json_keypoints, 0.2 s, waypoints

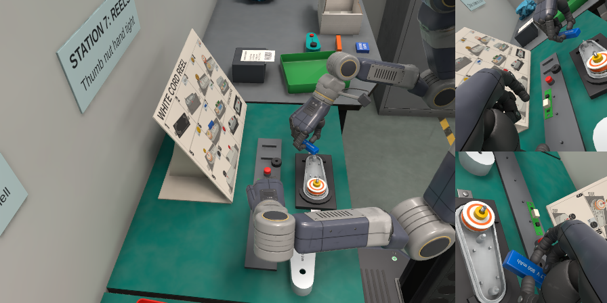R 359 -83 82, 4 -1 -100, 72 70 2, 9, tips 18 30 107, 18 62 108, 6 44 67, -10 41 59, -22 41 54. L 452 168 121, 4 -34 -94, -10 93 -34, 41, tips 15 -9 117, 15 -85 118, 6 -44 74, -10 -40 66, -21 -39 60. Base. Camera 459 691 794, 12 -72 -69, -99 -11 -6
{"right": {"points": [354.8, -81.9, 202.2, 349.1, -93.2, 82.1, 369.6, -73.4, 82.6], "thumb": [17.8, 29.6, 106.6], "index": [18.0, 61.8, 108.2], "middle": [6.4, 44.4, 66.6], "ring": [-10.3, 41.4, 59.4], "little": [-21.8, 40.7, 53.8]}, "left": {"points": [447.6, 209.1, 233.4, 449.2, 196.6, 110.3, 455.2, 139.9, 131.1], "thumb": [15.3, -8.6, 117.2], "index": [15.3, -85.1, 118.1], "middle": [6.2, -43.7, 74.1], "ring": [-10.1, -40.1, 65.8], "little": [-21.0, -39.2, 59.5]}, "base": [0.0, 0.0, 0.000]}

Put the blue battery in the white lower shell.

{"right": {"points": [351.7, -72.4, 202.5, 356.7, -84.3, 82.5, 368.9, -62.0, 83.5], "thumb": [17.2, 30.6, 106.0], "index": [18.3, 58.0, 106.8], "middle": [6.4, 44.5, 66.6], "ring": [-10.5, 41.6, 59.2], "little": [-21.4, 40.6, 53.7]}, "left": {"points": [447.5, 208.9, 233.5, 449.0, 196.6, 110.3, 455.0, 139.6, 131.2], "thumb": [15.4, -8.8, 116.8], "index": [15.4, -85.0, 118.0], "middle": [6.3, -43.7, 74.2], "ring": [-10.2, -39.9, 65.8], "little": [-21.4, -39.4, 58.9]}}
